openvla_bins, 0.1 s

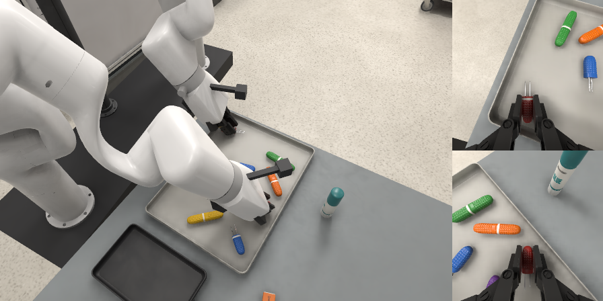R 77 111 633, 53 36 76, 30 77 -57, 17. L 3 -69 767, 54 58 61, -22 80 -56, 17. Camera 1465, -3 -59 -81

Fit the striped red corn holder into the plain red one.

127 125 124 131 129 128 0 128 125 124 126 126 129 1
